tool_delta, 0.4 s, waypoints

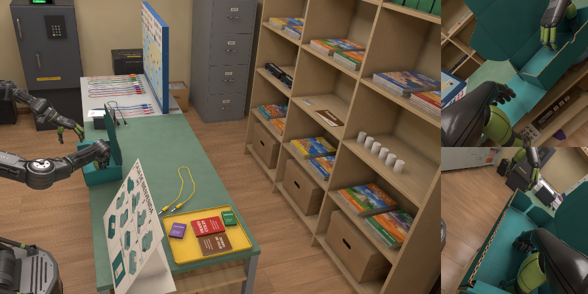R -489 1033 1392, 0 100 1, -35 -1 94, 68, tips 16 3 124, 21 87 125, 4 86 125, -12 88 121, -27 90 109. L -683 992 1593, 10 100 1, -98 10 -18, 80, tips 15 1 124, 21 -94 125, 4 -94 125, -12 -95 121, -27 -92 108. Base. Camera 1899, 4 52 85, 100 -7 0

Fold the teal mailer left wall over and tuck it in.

R502497514499501499496t498504500i500499500m500501501l500500500 L503514516514499498516t500512499i500489499m500488500r500492500l499488494 B500500500
